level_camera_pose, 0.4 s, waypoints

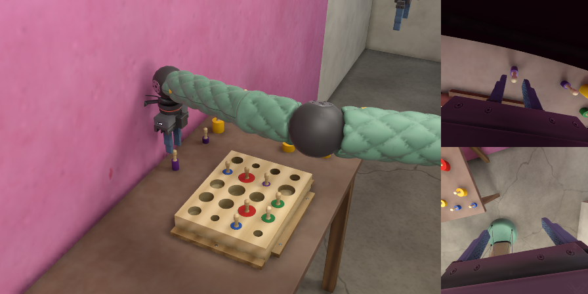R 587 626 1620, 0 100 0, 47 0 88, 110. L -149 855 1242, 0 100 0, 47 0 88, 33. Camera 942, -1 57 82, 100 1 0
R647656655500600500547500588110 L463714560500600500547500588033

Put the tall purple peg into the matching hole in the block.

L463722560
